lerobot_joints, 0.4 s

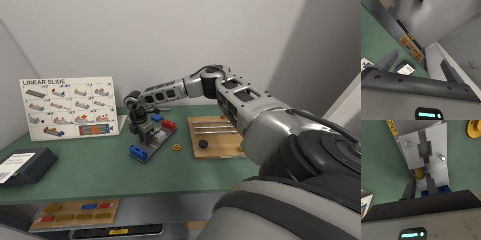R joints 95 37 -110 83 -83 73 123, 510 -208 33, 0 1 -100, -98 -19 0, 26. L joints -35 134 52 96 125 -93 38, 420 262 301, 0 0 -100, 0 100 0, 110. Torso joints 436. Base. Head -43 36. Camera 104 -60 444, 59 -55 -59, -68 -73 0
{"right_j1.pos": 94.7, "right_j2.pos": 37.1, "right_j3.pos": -110.3, "right_j4.pos": 82.7, "right_j5.pos": -83.3, "right_j6.pos": 73.1, "right_j7.pos": 123.0, "right_grip.pos": 24, "left_j1.pos": -34.9, "left_j2.pos": 133.8, "left_j3.pos": 52.3, "left_j4.pos": 95.7, "left_j5.pos": 125.3, "left_j6.pos": -93.5, "left_j7.pos": 38.2, "left_grip.pos": 100, "t1.pos": 435.5, "forward.pos": 0.0, "left.pos": 0.0, "turn_left.pos": 0.0, "pan.pos": -42.9, "tilt.pos": 36.0}

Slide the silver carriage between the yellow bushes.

{"right_j1.pos": 94.7, "right_j2.pos": 36.3, "right_j3.pos": -110.3, "right_j4.pos": 83.2, "right_j5.pos": -83.7, "right_j6.pos": 73.1, "right_j7.pos": 124.4, "right_grip.pos": 24, "left_j1.pos": -34.9, "left_j2.pos": 133.9, "left_j3.pos": 52.3, "left_j4.pos": 95.7, "left_j5.pos": 125.3, "left_j6.pos": -93.5, "left_j7.pos": 38.2, "left_grip.pos": 100, "t1.pos": 435.6, "forward.pos": -0.1, "left.pos": 0.0, "turn_left.pos": 0.0, "pan.pos": -42.9, "tilt.pos": 36.0}
